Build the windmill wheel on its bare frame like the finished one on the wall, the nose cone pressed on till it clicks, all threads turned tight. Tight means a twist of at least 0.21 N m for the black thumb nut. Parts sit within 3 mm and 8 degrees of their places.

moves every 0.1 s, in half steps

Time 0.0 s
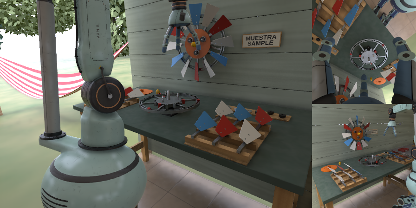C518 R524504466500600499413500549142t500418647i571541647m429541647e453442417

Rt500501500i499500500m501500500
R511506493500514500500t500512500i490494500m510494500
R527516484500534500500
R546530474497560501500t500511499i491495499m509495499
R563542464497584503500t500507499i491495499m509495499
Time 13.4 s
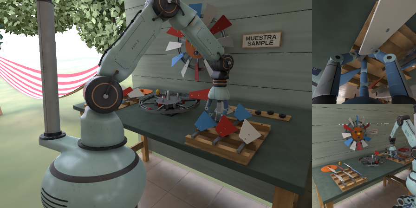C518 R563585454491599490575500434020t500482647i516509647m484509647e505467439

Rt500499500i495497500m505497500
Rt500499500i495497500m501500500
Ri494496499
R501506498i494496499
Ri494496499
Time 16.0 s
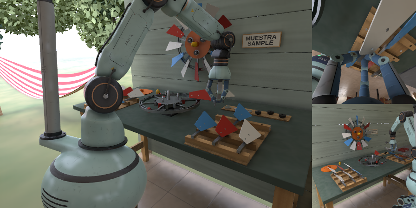C518 R563560455491599491573500432004t500484645i504505646m495505643e496459435

R482444549503516499500
R466456586503522499500
R458476612503524499500
R451492625503524499500
R451500627502524501500
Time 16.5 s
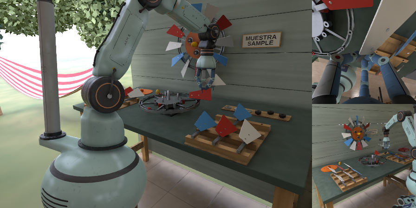C518 R552552481492599494558500418004t500484645i504505646m495505643e490457441

R450500629504524501500
R449502631504524500500t500529482
R449502631504524500500
R450502629504524500500
R452510623506522502500
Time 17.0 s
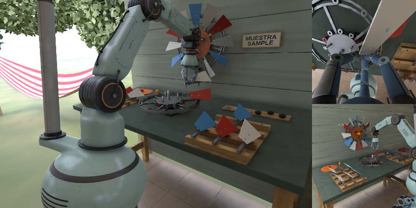C518 R539553517491600498538501407004t500484645i504505646m495505643e489465454

R469542584504516501500
R483572545
R494574515503504499500
R499556502i467478463
R501530498502500501500
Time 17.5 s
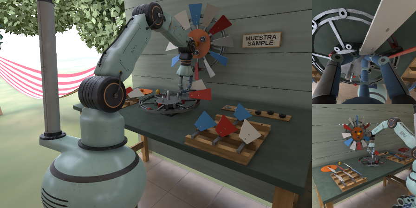C518 R535567526491600500532503405004t500484645i504505646m495505643e491472463

hold
hold
hold
hold
R502508501501500496500
R502518501502498494500
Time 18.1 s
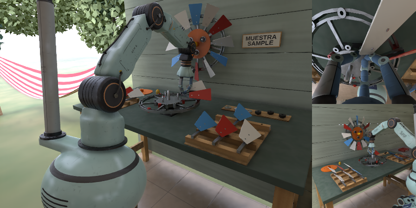C518 R536569526491600500532503405004t500484645i504505646m495505643e492473463

R500520500
R500518500
R500520500
R500520500
R500514500
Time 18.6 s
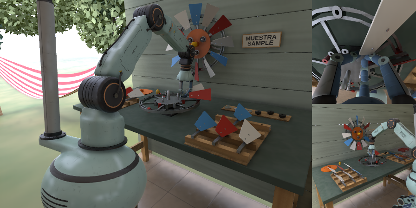C518 R536575526493600501533503406004t500484645i504505646m495505643e492474464

hold
Rt500528482
R500500500i466478462
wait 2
Rt500515493i480487484m516489488
R500498500t500500501i499500500m501500500
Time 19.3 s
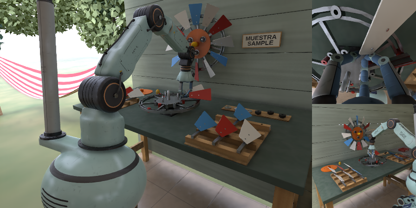C518 R536575526493600501533503406005t500483646i504505646m495505643e492474464

Rt500498500i502501500m498501500
Rt500496499i503502499m497502500
Rt500493499i510505499m492504500
R500498500t500492500i512505500m491504502
R498482499t500496501m491503503
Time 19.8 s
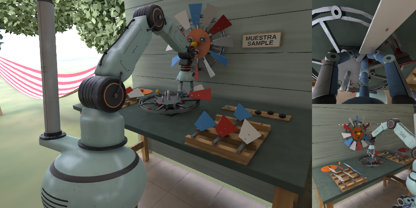C518 R536574526493600501533503406024t500474646i515511646m486510645e492474464

R494462498t500502501i507502501m494502502
R494436500i503500500m496501501
R500418494
R518426464498494499500
R536448426497488501500m499500500
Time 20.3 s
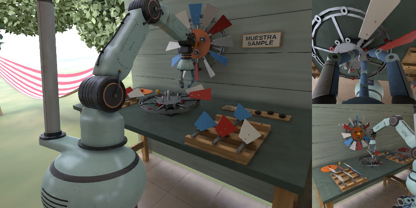C518 R537557520493600500536503407028t500477647i519511646m481511646e489467458

R550474399497484501500
R559492387497480501500
R564500381496480500500
R564500379496480500500
R561500382496480500500
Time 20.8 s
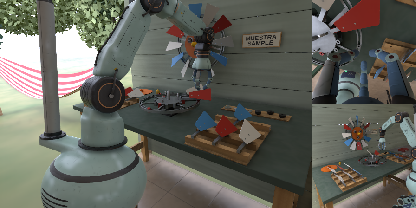C518 R553555489492600497552502415028t500477647i519511646m481511646e492461446

R561502382496480500500
R562502380496480500500
R562500380497480501500
R562500378497478501500
R563504383496480500500
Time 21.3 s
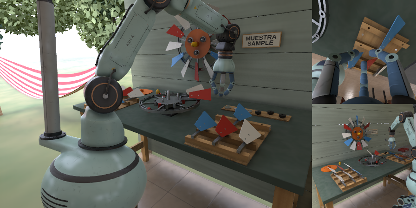C518 R570555456491599494568501426028t500477647i519511646m481511646e498460436

R558520391496482500500
R549540409498484499500
R530564443498490499500
R514582473
R505574493498498499500
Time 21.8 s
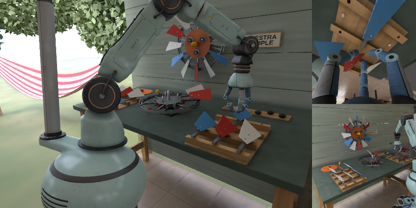C518 R579570439491599492574501433028t500477647i519511646m481511646e509466431

R500554500
R497530501
hold
hold
hold
hold
